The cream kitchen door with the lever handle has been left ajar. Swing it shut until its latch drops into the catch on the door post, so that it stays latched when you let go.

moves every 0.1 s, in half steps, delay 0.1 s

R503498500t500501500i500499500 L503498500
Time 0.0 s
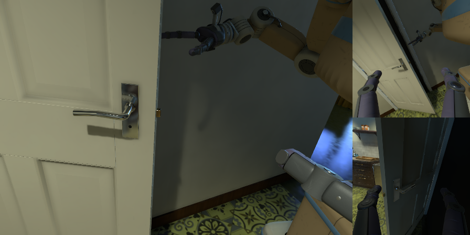C530 R508534415418511444443494582126t500426646i500574647e610538428 L543529285471510595590538523126t500575646i500426647e613516192

R505504493505498496500t500512500i500488500
R507516481513494491500
R511530470520492486500t500510499i500490499e515480524
R514540459523490483500t500507499i500490499e517478525
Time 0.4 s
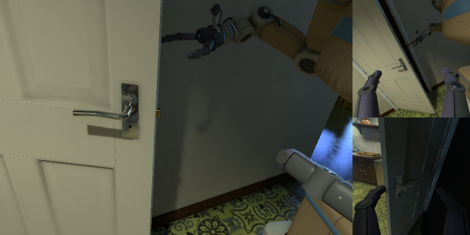C530 R509537412420518443441492580109t500437646i500562647e611537429 L543529285471510595590538523126t500575646i500426647e614516192

R518546450524488482500t500506500i500489500
R520554443528488481500t500506500i500488500
R521558442530486480500t500506500i500488500
R524560439528486481500t500507500i500488500e492492515
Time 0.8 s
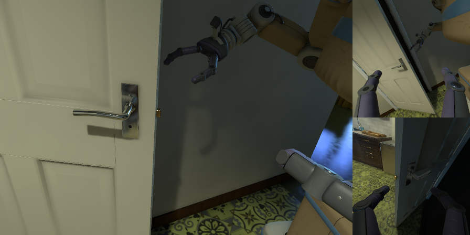C530 R513549401429541442433486572088t500445646i500550647e612535432 L543529285471510595590538523126t500575646i500426647e613516192

R526562438530486482500t500508500i500488500e492492515
R528566434531484484500t500508500i500488500e481502506
R526564435531484487500t500508500i500488500
R522562434529484488500t500508500i500488500
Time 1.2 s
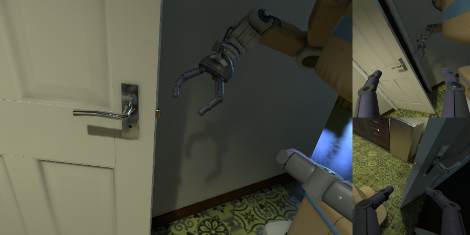C530 R518564387442561447423479560064t500454646i500535647e610534434 L543529285471510595590538523126t500575646i500426647e613516192

R518558432532482491500t500509500i500488500e454518492
R512556434532482494500t500512500i500488500e447520487
R505552438530482495500t500512500i500488500e444530466
R496548440531482497500t500512500i500488500
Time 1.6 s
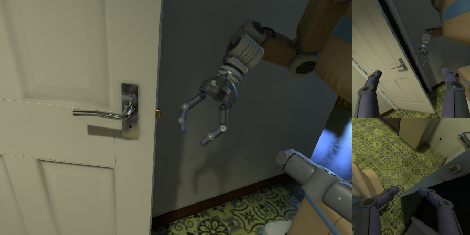C530 R521578373452576456415472544038t500467646i500521647e601539430 L543529285471510595590538523126t500575646i500426647e614516192

R489544444533480498500t500512500i500494500
R482538452533482501500t500512500i500495500
R472536461533484501500t500512500
R464532470533486501500t500505498i500489496
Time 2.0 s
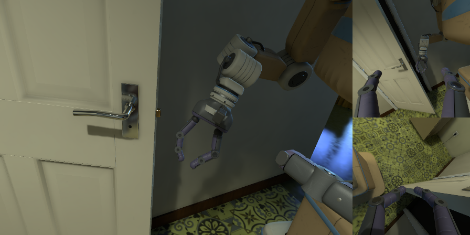C530 R518588361458586470410464523014t500482646i500513647e589546418 L543529285471510595590538523126t500575646i500426647e614516192

R456530477534488503500t500504500i500499500
R451528486534488503500
R449528496532490504500
R447528503531494505500
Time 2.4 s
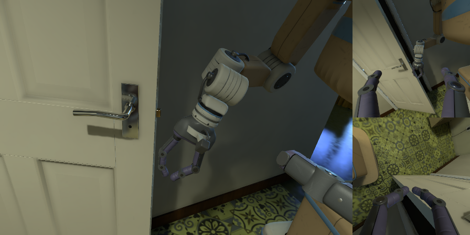C530 R508595357459590488409459505005t500488646i500510646e574546412 L543529284471510595590538523126t500575646i500426647e614516192

R447530512531498505500
R451532513529498506500
R453532516528500508500
R462530520525502508500
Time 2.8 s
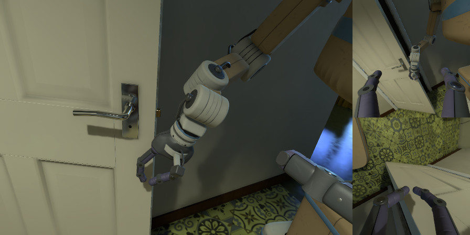C530 R495603360455589509411455493006t500488646i500511647e556540411 L543529284471510595590538523126t500575646i500426647e614516192

R472524519522502507500
R480516517519500507500
R490508513512500505500
hold
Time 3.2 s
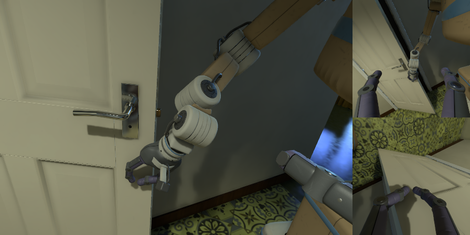C530 R489608364450583524413452486006t500488646i500511647e546535406 L543529284471510595590538523126t500575646i500426647e614516192

hold
R503498500500500500500
R501498502
R501498504
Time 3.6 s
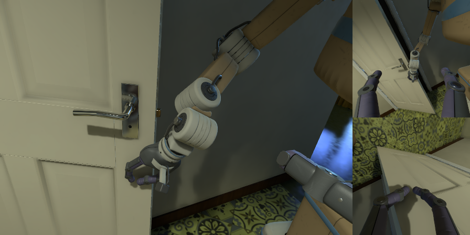C530 R489608365450583525413452486006t500488646i500511647e546534406 L543529284471510595590538523126t500575646i500426647e614516192

R503498519502500499500
R504498536503500500500
R503498553506500500500
R502498572
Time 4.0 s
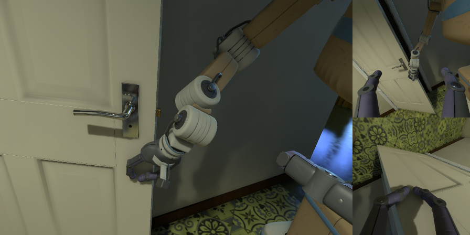C530 R489608369450583526413452485006t500488646i500511647e546534408 L543529284471510595590538523126t500575646i500426647e614516192

R500498589504500499500
R497498598504500499500
R493498606506500500500e507472563
R489498604504498499500e505466561
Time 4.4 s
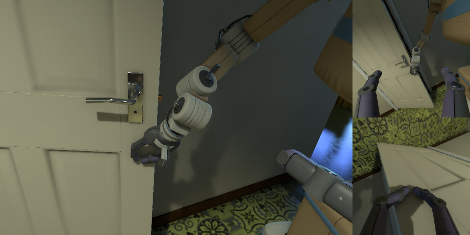C530 R489608388451582529413454483006t500488646i500511647e549532420 L543529285471510595590538523126t500575646i500426647e614516192

R486498604504498499500e506466556
R485498602504498499500
R481496601
R478496598504500499500
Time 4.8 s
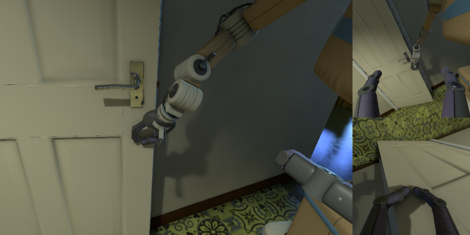C530 R486608410451582530413455481006t500488646i500511647e551524433 L543529285471510595590538523126t500575646i500426647e614516192

R478498590
R477498583502498499500
R476496573502498499500i500501500
R477496565503498500500
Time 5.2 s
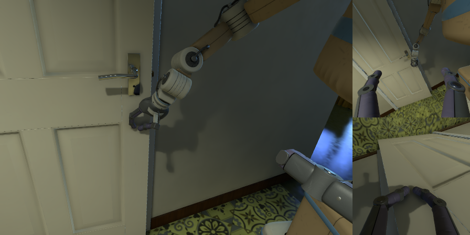C530 R480608429452582531413456479006t500488646i500511647e552519440 L543529285471510595590538523126t500575646i500426647e614516192

R479496558503498500500e490486503
R482496553
R484498543502500499500
R484498537503498500500
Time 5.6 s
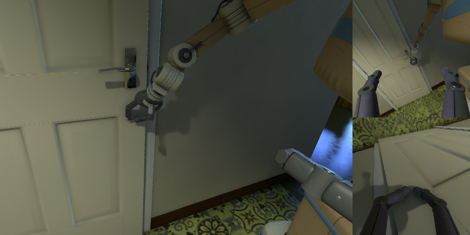C530 R475608442452581532413457478007t500488646i500511647e551516441 L543529285471510595590538523126t500575646i500426647e614516192

R488496532
R489496528
R490496525
R489496530
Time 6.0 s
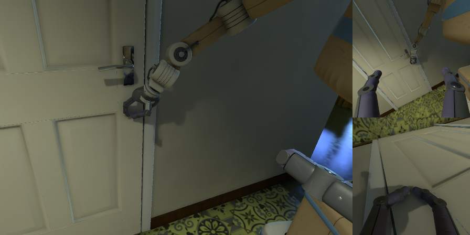C530 R472608447451581532413457476005t500488646i500510645e550516441 L543529285471510595590538523126t500575646i500426647e614516192

R489496536503502503500
R489496536i500504502
R495496525i500505503
R500496524i500507504
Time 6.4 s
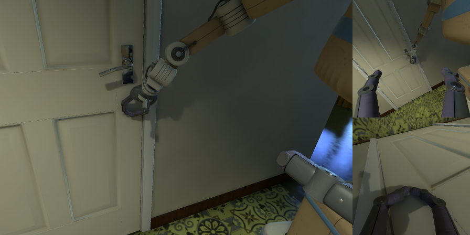C530 R470608450450581531414456475002t500488646i500506644e549516440 L543529284471510595590538523126t500575646i500426647e614516192

Ri500509505
Ri500510505
R503496521t500493500i500519505
R508496509t500481500i500534503
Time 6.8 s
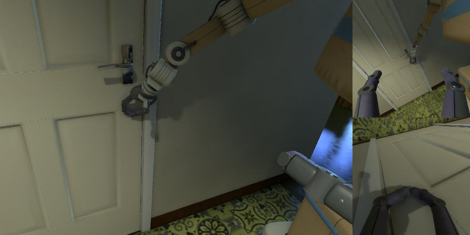C530 R470608450450581531414456475002t500488646i500507644e549516440 L543529284471510595590538523126t500575646i500426647e614516192

R514496488t500475500i500551500
R518494463t500468500i500564494
R529496441t500463500i500568484
R535498427t500464499i500530496
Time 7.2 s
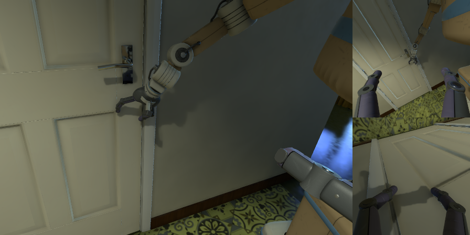C530 R474608445450580533413456476089t500455647i500561645e551516441 L543529285471510595590538523126t500575646i500426647e614516192

R537496426t500479499i500505503e502508496
R537498429t500492500i500489508e499508493
R534498432t500496500
R531498441t500498500i500495503
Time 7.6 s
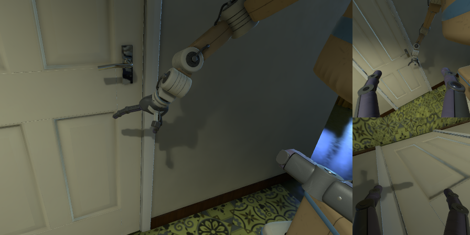C530 R481608429450580533413456476126t500427647i500578644e552517441 L543529285471510595590538523126t500575646i500426647e614516192

R523496454
R517498467
R510498478
R506498489i500499500
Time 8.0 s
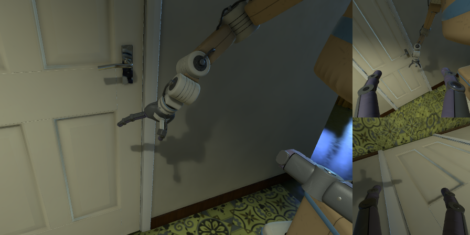C530 R486608420450580533413456476126t500426646i500575646e553520439 L543529285471510595590538523126t500575646i500426647e614516192

hold
hold
hold
hold
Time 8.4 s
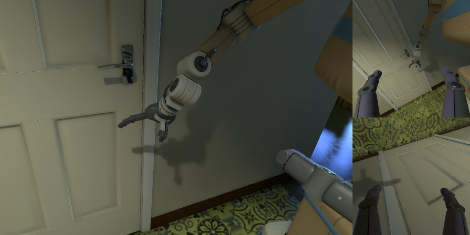C530 R486608419450580533413456476126t500426646i500574646e553521439 L543529285471510595590538523126t500575646i500426647e614516192

hold
R501496502
hold
R503496500
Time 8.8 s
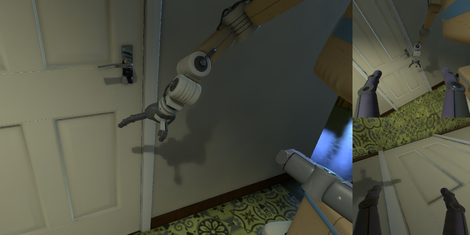C530 R486608419450580533413456476126t500426646i500574646e553521439 L543529285471510595590538523126t500575646i500426647e614516192

R503496500
hold
hold
hold
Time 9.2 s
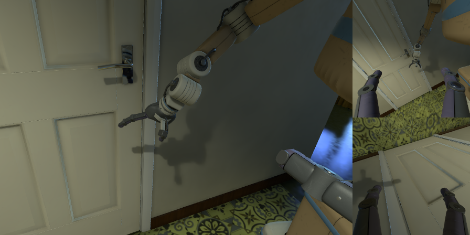C530 R486608419450580533413456476126t500426646i500574646e553520439 L543529285471510595590538523126t500575646i500426647e614516192

hold
hold
hold
hold
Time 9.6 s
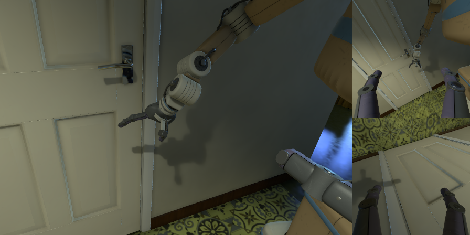C530 R486608419450580533413456476126t500426646i500574646e553520439 L543529285471510595590538523126t500575646i500426647e614516192

hold
hold
hold
hold
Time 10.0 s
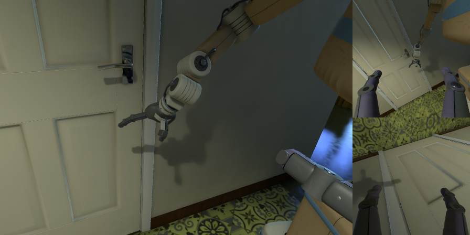C530 R486608419450580533413456476126t500426646i500574646e553520439 L543529285471510595590538523126t500575646i500426647e614516192

hold
hold
hold
hold
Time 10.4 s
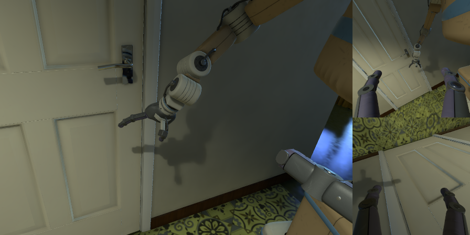C530 R486608419450580533413456476126t500426646i500574646e553520439 L543529285471510595590538523126t500575646i500426647e614516192

done
